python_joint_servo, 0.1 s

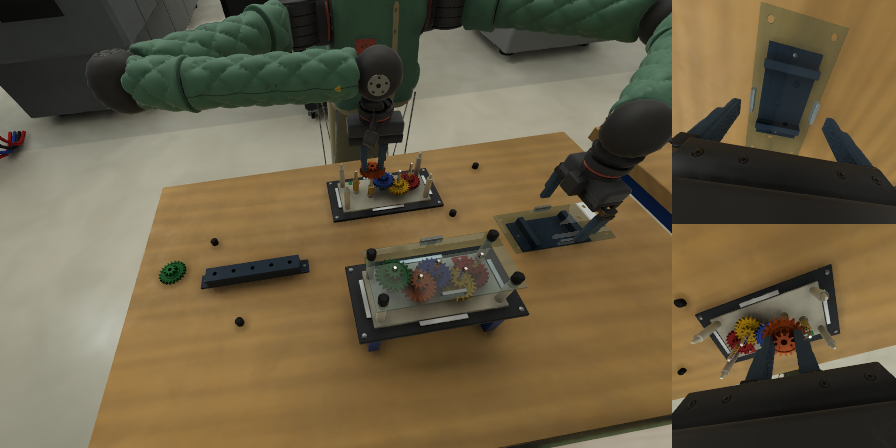R joints 100 48 -91 125 99 -92 85, 615 -143 118, 0 0 -100, -14 -99 0, 27. L joints 97 46 -95 99 -86 89 -39, 811 223 71, 0 0 -100, 100 -4 0, 110. Torso joints 556. Camera 1126 -302 587, -61 8 -79, 19 98 -5
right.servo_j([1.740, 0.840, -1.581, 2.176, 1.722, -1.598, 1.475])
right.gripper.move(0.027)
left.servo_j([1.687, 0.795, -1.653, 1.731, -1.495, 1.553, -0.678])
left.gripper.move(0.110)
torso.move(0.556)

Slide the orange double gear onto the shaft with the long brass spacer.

right.servo_j([1.735, 0.840, -1.584, 2.178, 1.715, -1.594, 1.477])
right.gripper.move(0.000)
